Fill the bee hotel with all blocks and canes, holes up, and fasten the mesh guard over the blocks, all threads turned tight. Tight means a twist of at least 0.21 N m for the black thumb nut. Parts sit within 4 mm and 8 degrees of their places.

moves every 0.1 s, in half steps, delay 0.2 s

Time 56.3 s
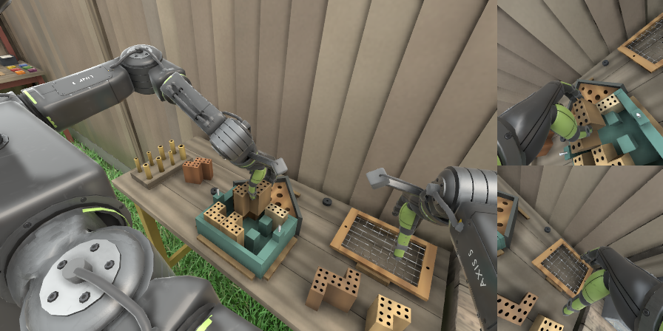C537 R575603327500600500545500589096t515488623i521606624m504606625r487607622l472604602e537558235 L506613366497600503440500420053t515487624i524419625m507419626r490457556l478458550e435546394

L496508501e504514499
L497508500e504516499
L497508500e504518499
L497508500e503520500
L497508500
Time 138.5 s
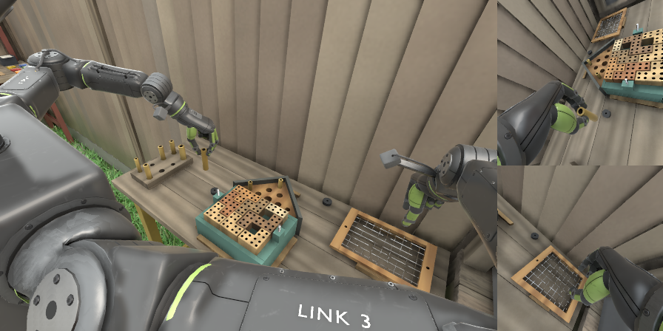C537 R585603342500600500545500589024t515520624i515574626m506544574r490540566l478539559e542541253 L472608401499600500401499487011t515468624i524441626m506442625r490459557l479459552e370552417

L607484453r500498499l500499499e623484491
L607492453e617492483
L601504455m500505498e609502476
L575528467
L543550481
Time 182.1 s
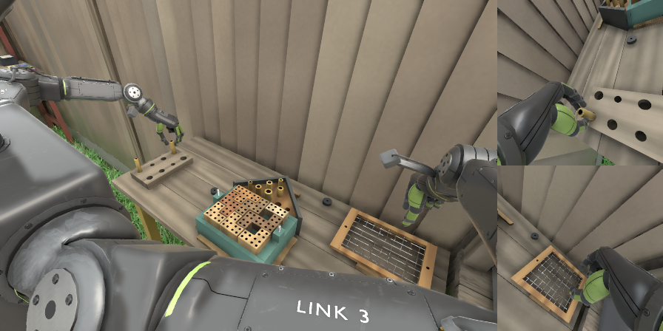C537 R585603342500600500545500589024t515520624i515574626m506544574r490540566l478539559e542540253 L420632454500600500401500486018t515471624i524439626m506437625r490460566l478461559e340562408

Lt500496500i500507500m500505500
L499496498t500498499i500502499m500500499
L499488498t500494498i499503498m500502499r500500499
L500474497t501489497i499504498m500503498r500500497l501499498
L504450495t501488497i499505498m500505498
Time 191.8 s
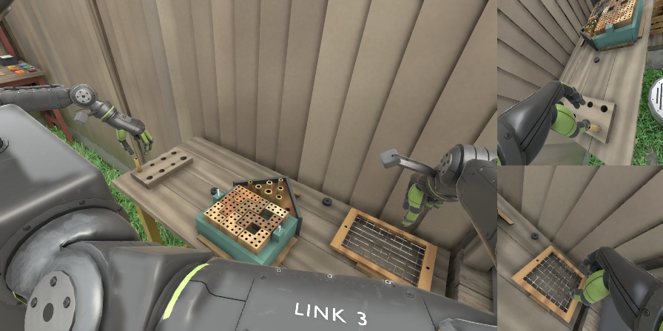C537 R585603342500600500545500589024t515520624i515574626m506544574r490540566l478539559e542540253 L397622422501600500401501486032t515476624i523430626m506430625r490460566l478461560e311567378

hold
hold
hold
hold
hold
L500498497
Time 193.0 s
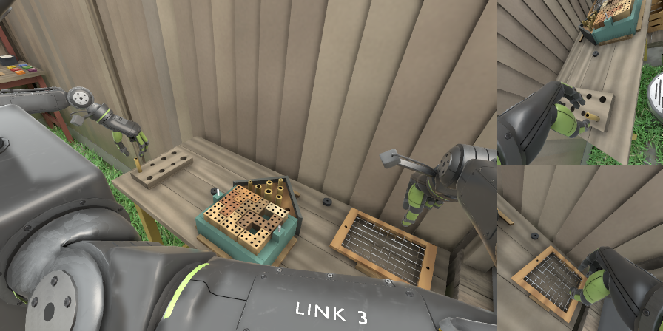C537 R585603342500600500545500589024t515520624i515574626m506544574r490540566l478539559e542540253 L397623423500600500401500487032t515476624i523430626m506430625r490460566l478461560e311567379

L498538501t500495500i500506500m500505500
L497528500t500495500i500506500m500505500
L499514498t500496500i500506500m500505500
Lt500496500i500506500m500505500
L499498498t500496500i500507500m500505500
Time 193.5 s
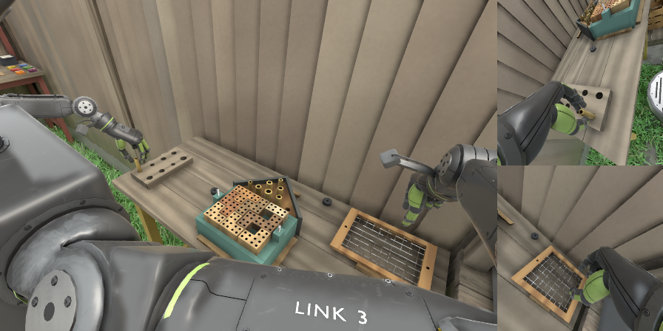C537 R585603342500600500545500589024t515520624i515574626m506544574r490540566l478539559e542540253 L396632423500600500401500487014t515468624i523440626m506438625r490460566l478461560e312566380

Lt500495500i500506500m500505500
Lt500495500i500507499m500505500
L499496498t500498499i500503499m500501499
L499488498t500493497i499503498m500502498r500500499l500500499
L500474497t501489496i499504498m500504497r500500497l501500497
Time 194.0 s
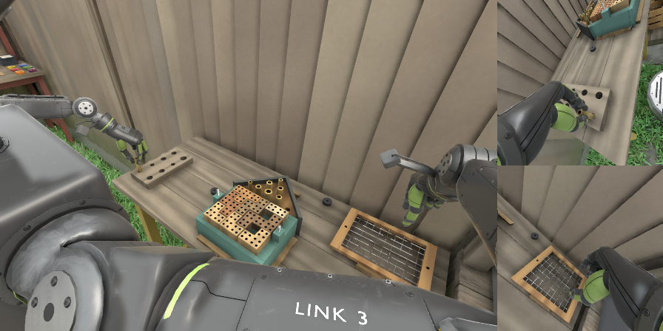C537 R585603342500600500545500589024t515520624i515574626m506544574r490540566l478539559e542540253 L396631423500600500401500487007t515466625i524446626m506443626r490460566l478461560e312566380

L504450495t501488496i499505498m500505498
L514434492m500506498r500500497l501499497
L547434480r500500497l501500498
L584444465m499506497l500500498
L605462457r500500497l500500498
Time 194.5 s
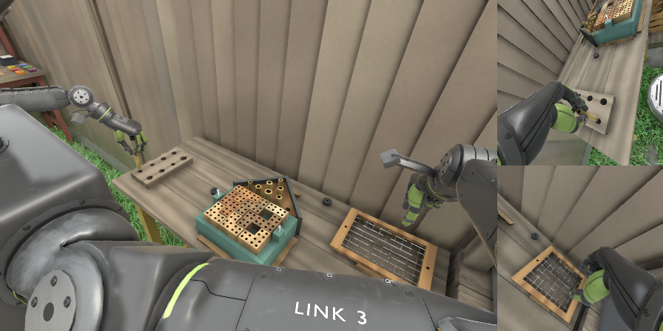C537 R585603342500600500545500589024t515520624i515574626m506544574r490540566l478539559e542540253 L404617420500600500401500486005t515464624i524447625m507442625r490460561l479460556e313565381

L612476456
L614484455500498500500r500499497l500499498e580452580
L613488454e594450580
L613486454
L613488451r500499498l500499498
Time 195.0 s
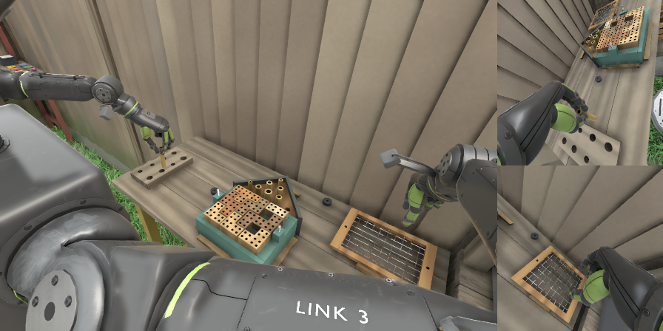C537 R585603342500600500545500589024t515520624i515574626m506544574r490540566l478539559e542540253 L432612409499600500401499486005t515464624i524447625m506442625r490459558l479460553e333554402

L614486452
L613486454
L613488454r499498499e631472529
L610488453e634474515
L611486452e632482504
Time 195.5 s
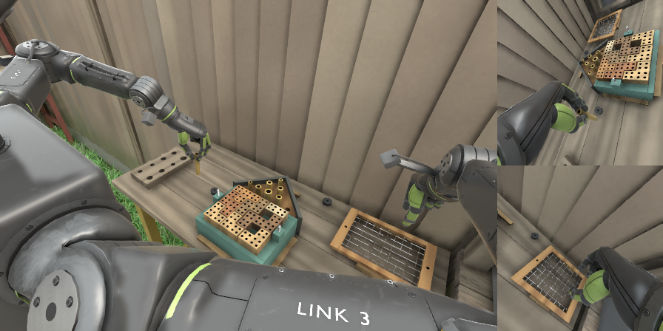C537 R585603342500600500545500589024t515520624i515574626m506544574r490540566l478539559e542540253 L464609396499600500401499486005t515464624i524447625m506442625r490458556l478459551e368545416

L613486454e627488493
L611488455e621490482
L609488456
L611486455
L611490455
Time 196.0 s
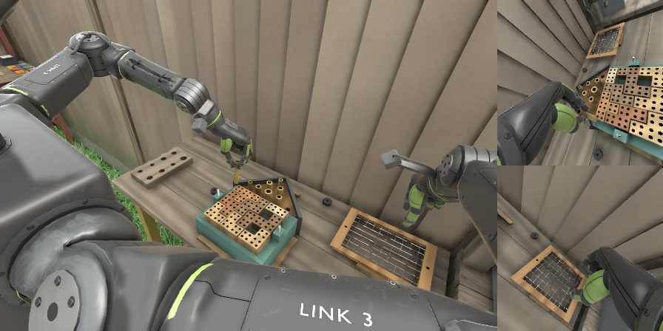C537 R585603341500600500545500589024t515520624i515574626m506544574r490540566l478539559e542540253 L495606383499600500401499486005t515464624i524447625m506442625r490457556l478459551e403541412

L611496455e609510446
L603508458e600514440
L576532468
L544552482e550554473
L516546495e521550492
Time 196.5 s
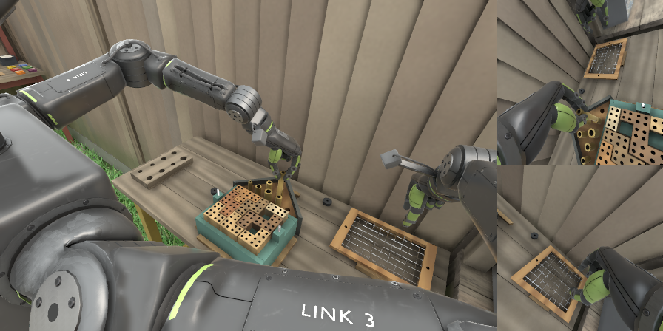C537 R586603341500600500545500589024t515520624i515574626m506544574r490540566l478539559e541540253 L524609371499600500401499486005t515464624i524447625m506442625r490457556l478459551e430545399

L501530502e509536498
L497512502e504520499
hold
hold
hold
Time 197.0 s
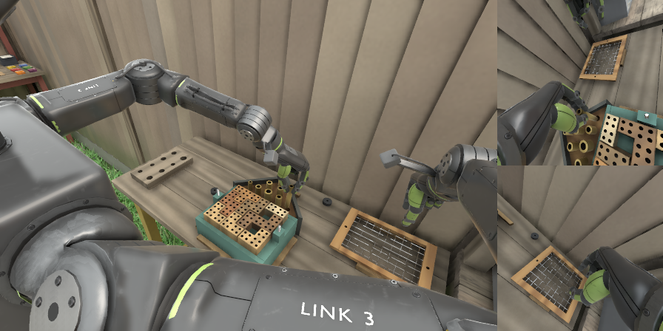C537 R585603342500600500545500589024t515520624i515574626m506544574r490540566l478539559e541540253 L527616371500600500401500486005t515464624i524447625m506442625r490457556l478459551e433553398

hold
hold
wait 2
L494498499
L493498500
hold
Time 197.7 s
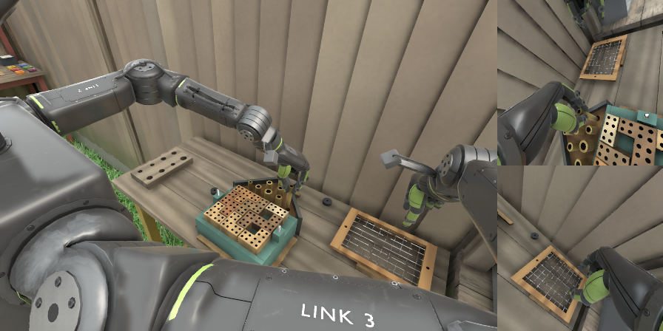C537 R585603342500600500545500589024t515520624i515574626m506544574r490540566l478539559e541540253 L527616371500600500401500486005t515464624i524447625m506442625r490457556l478459551e432553398

hold
hold
L496498498500500497500
L495502494503500490500
L496504491503500490500
L495506494501500494500
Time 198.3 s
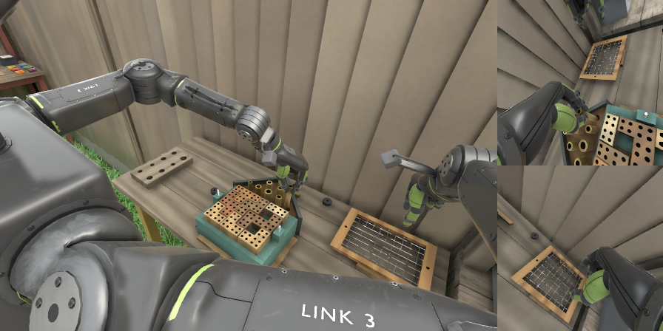C537 R585603342500600500545500589024t515520624i515574626m506544574r490540566l478539559e541540253 L526617370504600501401504486005t515464624i524447625m506442625r490457556l478459551e431553399

L496508498
L497510500
L499510498
L497510500
L497508500
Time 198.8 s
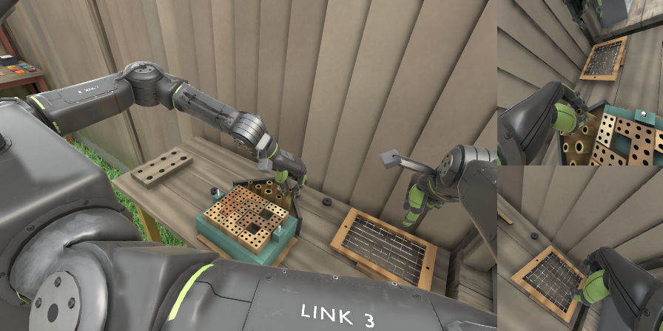C537 R585603342500600500545500589024t515520624i515574626m506544574r490540566l478539559e541540253 L526620370505600501401505486005t515464624i524447625m506442625r490457556l478459551e431555399

L497508500
L496510498
L497510500
L497508500
L496508501
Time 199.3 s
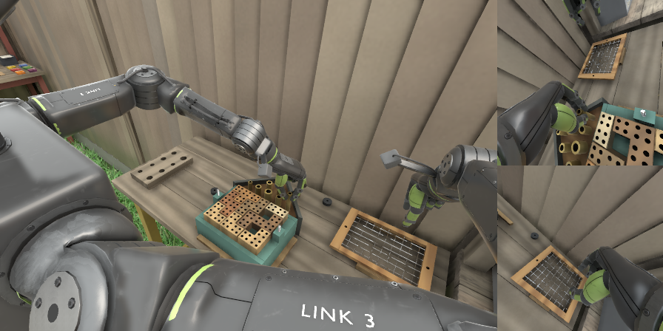C537 R585603342500600500545500589024t515520624i515574626m506544574r490540566l478539559e541540253 L526623370505600501401505486005t515464624i524447625m506442625r490457556l478459551e432557399

L496508501
L497508500
L497510500
L497510500i498505498m500507497
L497508500
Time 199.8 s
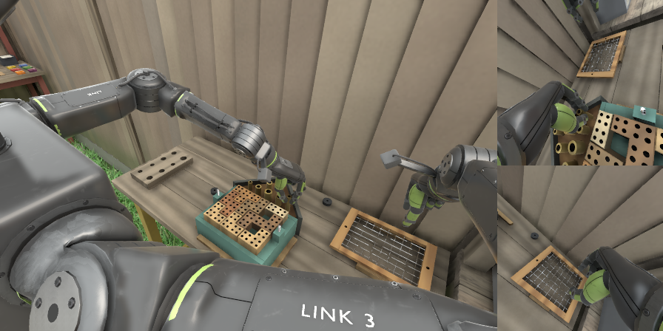C537 R585603342500600500545500589024t515520624i515574626m506544574r490540566l478539559e541540253 L526626370505600501401506486005t515464624i524447625m506442625r490457556l478459551e432559399

L497508500
L497508500
L496508498e505500496
L496508498
hold
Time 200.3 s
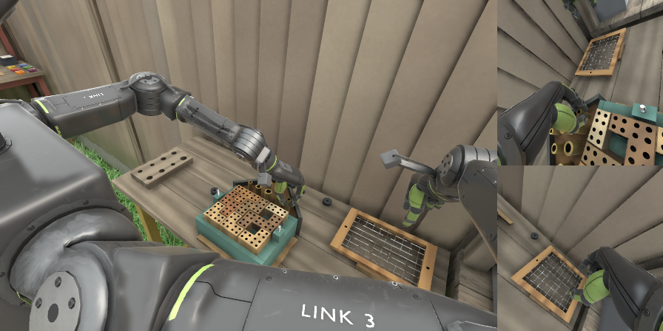C537 R585603342500600500545500589024t515520624i515574626m506544574r490540566l478539559e541540253 L526629370505600502401506486005t515464624i523447625m506443625r490457556l478459551e432561399

hold
L496496501
hold
Rt500499500i500502500m500500501
Rt499493501i501510501m499501509
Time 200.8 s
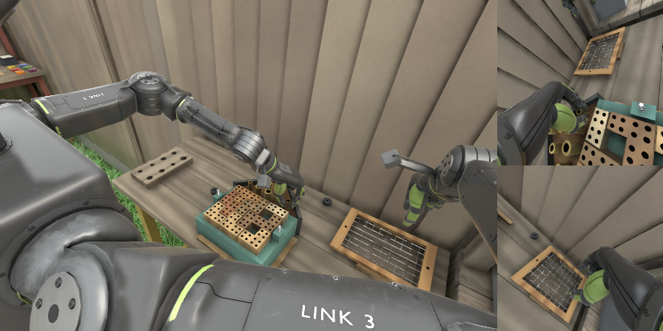C537 R585603342500600500545500589024t515520624i515574626m506544574r490540566l478539559e541540253 L526629370505600501401506486005t515464624i523447625m506443625r490457556l478459551e432561399

Rt499481501i502517501m498514534
Rt500476500i505526499m497543547 L497498500
Rt501477498i506521498m499557539
Rt500484498i506512498m502543517
Ri504505499m503523502
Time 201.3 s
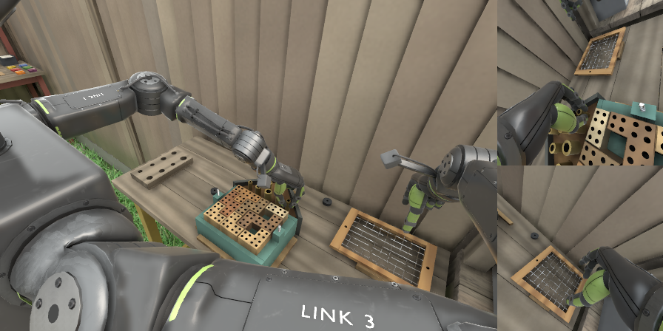C537 R585603342500600500545500589080t515496625i520601626m504580623r490540566l478539559e541540253 L526629370505600501401506486005t515464624i523447625m506443625r490457556l478459551e432561399

Rm502511499
Rt500499500
hold
R498496497
R501494492499502498500
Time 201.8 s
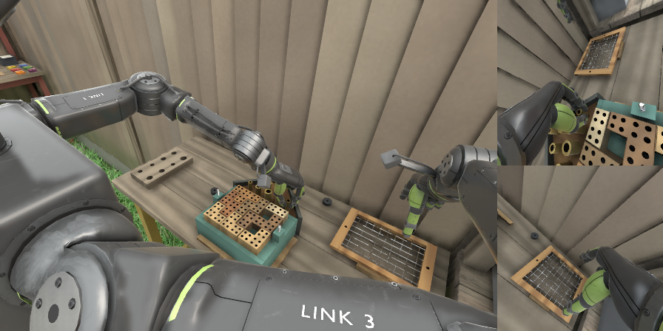C537 R585603342500600500545500589096t515488623i524606624m506606625r490540566l478539559e541540253 L526629370505600501401506486005t515464624i523447625m506443625r490457556l478459551e432561399

R508490481500504497500
R515488469500504497500
R521486457499506496500
R526482451498510494500e491502472
R527484443496512495500e489504468
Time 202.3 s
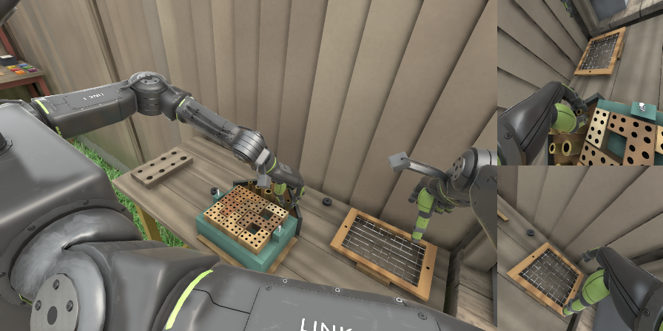C537 R590601335503600500548499587096t515488623i524606624m506606625r490540566l478539559e540542248 L526630370505600501401506486005t515464624i523447625m506443625r490457556l478459551e432561399

R527486435498512497500e488512464
R525490429498512497500e486522458
R522494429500512497500e486528458
R519504431500512500500
R514512435498512501500
